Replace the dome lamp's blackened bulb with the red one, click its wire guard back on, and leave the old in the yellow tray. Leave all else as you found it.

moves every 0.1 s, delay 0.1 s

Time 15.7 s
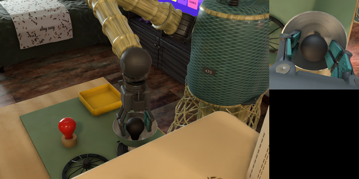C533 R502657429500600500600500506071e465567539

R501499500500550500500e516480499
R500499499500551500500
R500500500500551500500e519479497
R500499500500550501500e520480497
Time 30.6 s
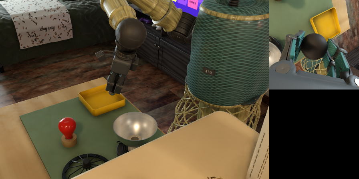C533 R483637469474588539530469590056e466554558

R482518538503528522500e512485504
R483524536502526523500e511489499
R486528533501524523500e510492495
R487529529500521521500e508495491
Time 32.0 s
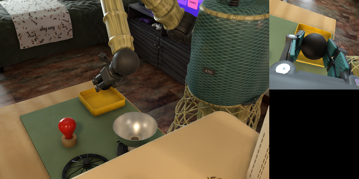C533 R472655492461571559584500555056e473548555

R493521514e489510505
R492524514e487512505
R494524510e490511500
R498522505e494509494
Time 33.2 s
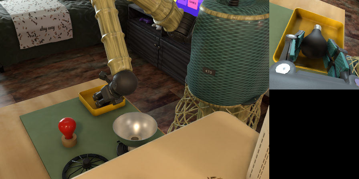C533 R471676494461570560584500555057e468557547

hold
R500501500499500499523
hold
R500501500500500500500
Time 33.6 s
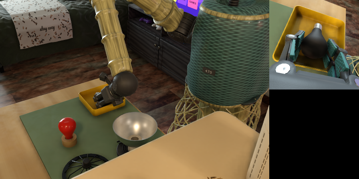C533 R471677494461571559584500555068e467558547

hold
R501498500
R501490499499500499500
R502481497497500498500e499493515
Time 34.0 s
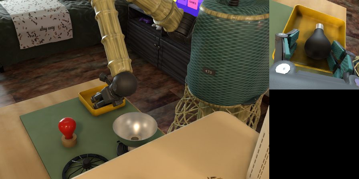C533 R471677494461571559584500555080e468557548

R504470494495500497500e500489522
R504462492494500496500e502485527
R503456488493499495500e502486529
R500457484493497493500e499490528
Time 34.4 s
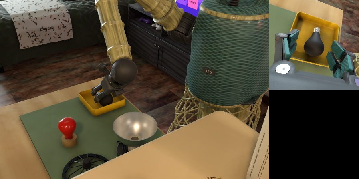C533 R473662491465577553583500555080e468551559

R490466474493492488500e492501522
R481478465492487485500e485513514
R475488460492484484500e481520508
R474493459491483485500e480523503
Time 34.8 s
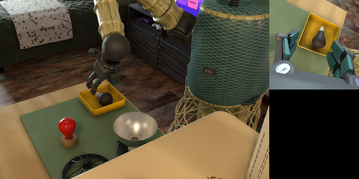C533 R468649478474588539574492567080e462555566

R474495458490482486500e481524499
R473497458490482486500e482525497
R473501458489481487500e483527494
R473505458489481489500e484528493
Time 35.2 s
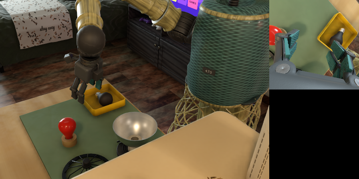C533 R456646460487597521551488585080e455566565

R475508461489482491500e485528492
R478510465489484492500e487526492
R483509473491488494500e490521494
R489507482494491496500
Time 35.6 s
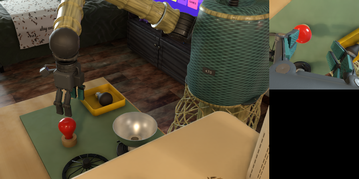C533 R446649444498600505526496596080e450577561

R495504490496495498500
hold
hold
hold
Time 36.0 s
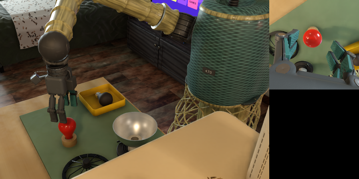C533 R444650440500600500520500598080e449579560

hold
hold
R503510498
R504520496
R503526496
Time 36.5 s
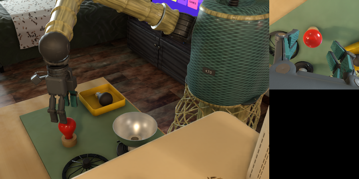C533 R445654440500600500520500598080e448580559

R502526498e496511496
R502522500e495511498
R500516500500500500474
R500508500
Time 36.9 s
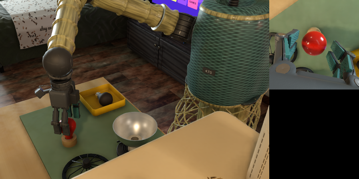C533 R445663439500600500520500598080e447583558

hold
hold
R501498500
R501490500
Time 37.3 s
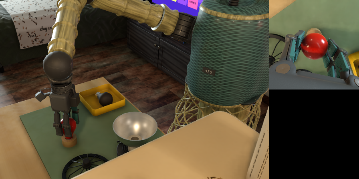C533 R445665439500600500520500598057e447584557

R501480500
R500469500500496500500
R500462499500492500500e504490504
R501455499500488500500e505489504
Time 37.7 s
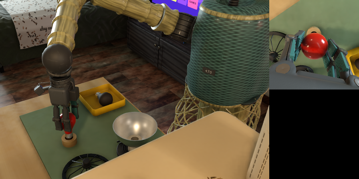C533 R445655439500600500516500599057e448580559

R504452499500484500500e506487503
R516455497500480500500e507487500
R529465494500477500500e508489496
R540480492500475500500e508491492
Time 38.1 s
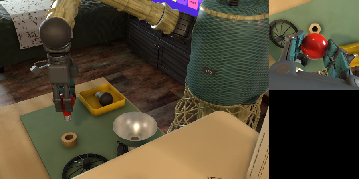C533 R450636439500600500490500599057e451574559

R548492491500475500500e507494489
R551499491500475500500e506497487
R551500490500476500500e506498485
R551500490500476500500e507498483
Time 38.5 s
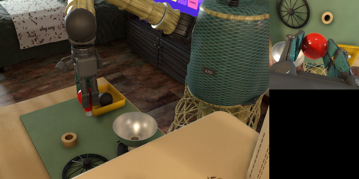C533 R468633435500600500457500590057e454572555

R551500491500476499500e508498482
R551501491500476499500e508500481
R548504491500476499500e507502480
R539516493500477499500e503508482
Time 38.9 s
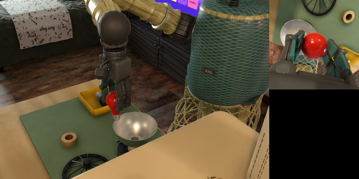C533 R493633431500600500424500565057e458572545

R526526495500480500500e499513486
R512528498500486500500
R504522499500491499500
R500511500
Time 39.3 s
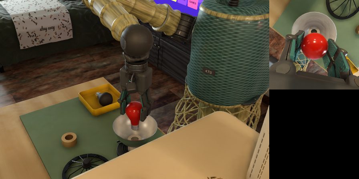C533 R502642429499600500410499544057e458576541

hold
hold
R501500500500500500500
hold
hold
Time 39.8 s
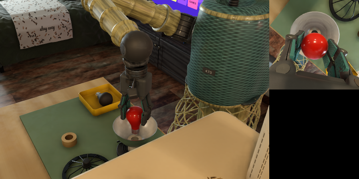C533 R503645429500600500409500541057e457577540

R500507500
R500515499
R500518499
R500517500
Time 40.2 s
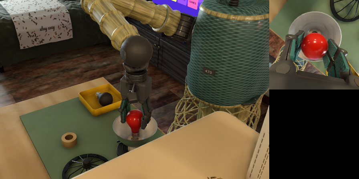C533 R502651429500600500409500541057e457579539

R500514500e496509498
R500512500
R501509500
hold
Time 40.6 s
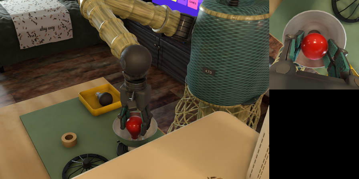C533 R502655429500600500409500541057e456582539

hold
R500502499500512500500
R501503499500527500500
R501503499500540500500e507488499
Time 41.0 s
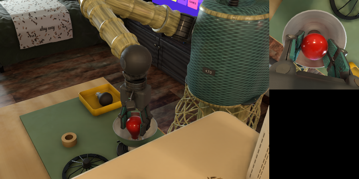C533 R502655429500600500418500558057e457579539

R500503499500549500500
R500503499500553501500e510484499
R500503499501554501500
R500503500501554500500
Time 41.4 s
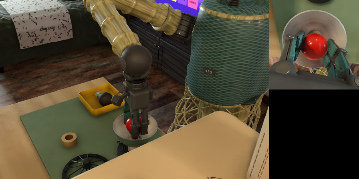C533 R502656429500600500481500598057e461572539

R501503500500554500500e515479499
R501503500500554501500
R501503500501554501500e517479497
R501502500501554500500
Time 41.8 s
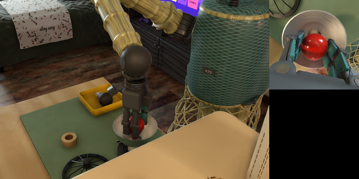C533 R502656429500600499550500587056e466565539

R501502500501554500500e521478497
R501502501501555500500
R501502501501555501500e525477495
R501502501501554501500
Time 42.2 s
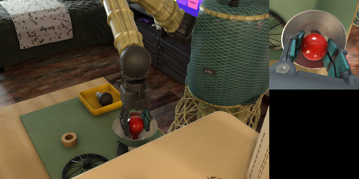C533 R502656429500600500599500512056e477553538

R501502501501554501500
R502502500501554501500e532477493
R502502500501554501500
R502502500501554501500
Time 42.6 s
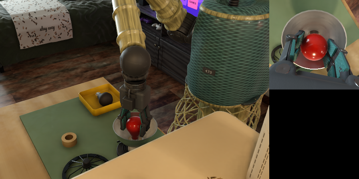C533 R502656429501600500583499445056e487545536

R502501500501554501500e539480490
R502501500501554501500
R501501500501554501500e542483487
R502501500501554501500
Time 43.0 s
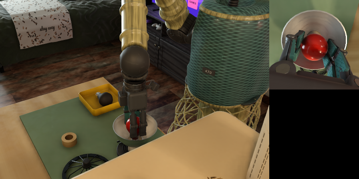C533 R502656429501600499507499400056e507535531

R502501500501554501500e545488485
R502501500502554501500
R502501500502553500500e544494483
R502501499501544500500
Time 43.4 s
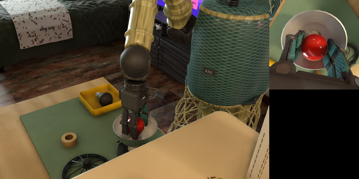C533 R502657429500600499433500426056e526531525

R501501499501533500515
R501501499501518500500
R501500499501506501500
hold
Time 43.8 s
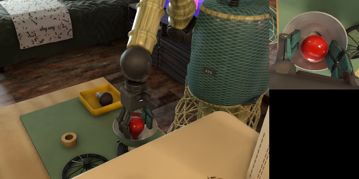C533 R503657429500600500414500450072e534530522

R500499501500498500500
R500500500500488500500e486500505
R500500500500475500500
R500500500500461499500
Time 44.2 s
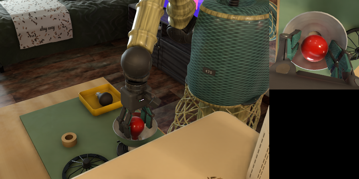C533 R502657429500600500425500434071e529530524

R500500500500451499500
R500500501500448500500e457508515
R500500501499447500500
R500499500499447499500
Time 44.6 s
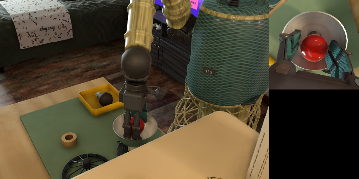C533 R503657429500600500482500402071e516533528

R501499500500447499500e459516511
R501500500500447500500
R500500500500447500500e462520509
R500500500500447500500
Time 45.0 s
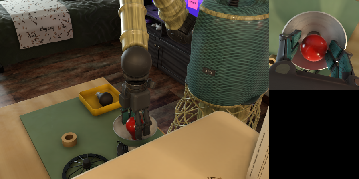C533 R503657429500600500559500419071e498539533

R500500500500447499500e465522508
R501500500500447499500
R500500500500447500500e469524506
R500500500500446500500
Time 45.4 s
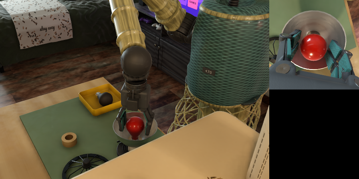C533 R503656429500600500599500488071e483548536

R500500500500447499500
R501500500500447499500e476524504
R501500500500447500500
R500500500500447500500e480523503
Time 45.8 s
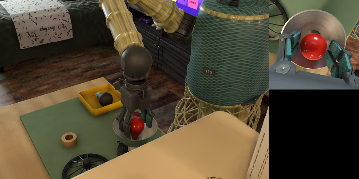C533 R503656429500600500577500564071e471559538

R501499500500447499500
R500500500500447499500e483522502
R500500500499446499500
R501500500500446500500e485521501
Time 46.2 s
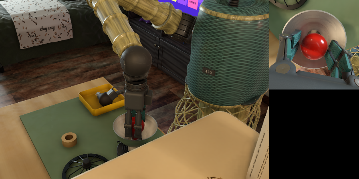C533 R502656429500600500496500600071e462571539

R501499500500447500500
R500500500500447499500e488520500
R500500500500449499500
R500500500500457500500e492515500
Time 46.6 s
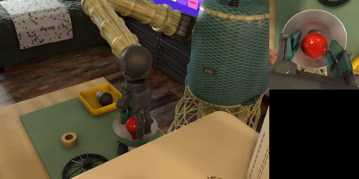C533 R502656429500600500425500567071e457579539

R501499500500468500500
R501500500500482500500
hold
hold
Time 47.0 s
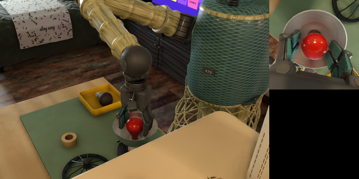C533 R502656429500600500409500541071e455582539

hold
R500500500500500500483
hold
hold
hold
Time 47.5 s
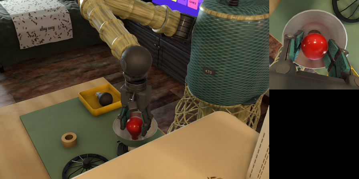C533 R502656429500600500409500541056e455582539

R501500500500507500500
R501500500500519500497e502496501
R501501500500532500500
R501502500500544500500e507486501
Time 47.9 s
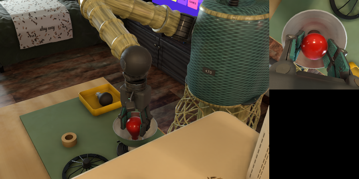C533 R502656429500600500418500558056e457580539

R501502500500551501500
R501502500500554501500e511482500
R501502501501554500500
R500502501501554500500e513481499
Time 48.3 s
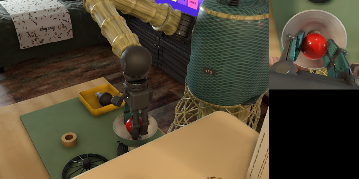C533 R503656429500600499482501598056e461572539

R500502501501554501500
R501502501501554501500e517478498
R501502501501553500500
R501502501501553500500e519478497
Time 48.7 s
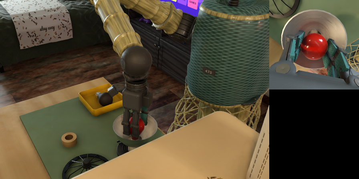C533 R502656429500600499559501581056e468562539

R501502502501554500500
R501502502501554500500e523478496
R501502502501553500500
R501502502501554500500e527477494
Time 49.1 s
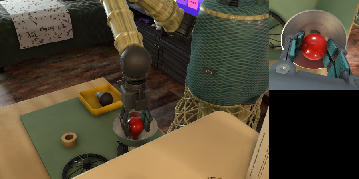C533 R502656429500600499599500513056e478552538

R501502502501554500500
R502502502501553500500e531478492
R502501502501553501500
R502501501501554501500e536480490
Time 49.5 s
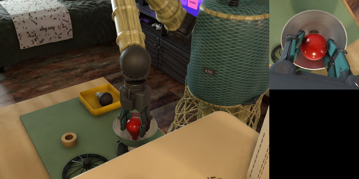C533 R502657429501600499577499437056e491542535

R502501502501554501500
R501501501501553500500
R502501501502554500500e542484486
R502501501502554501500
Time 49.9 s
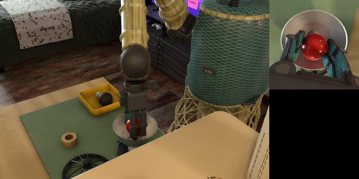C533 R502657429501600499507499400056e508535531

R502501501502553501500e545488485
R502501501501553501500
R501501500501548500500
R501501500501539500500e532497488
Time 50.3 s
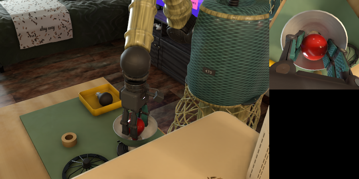C533 R502657429500600499433500426056e526531525

R501500500501525500515
R501500500501511500500
hold
hold
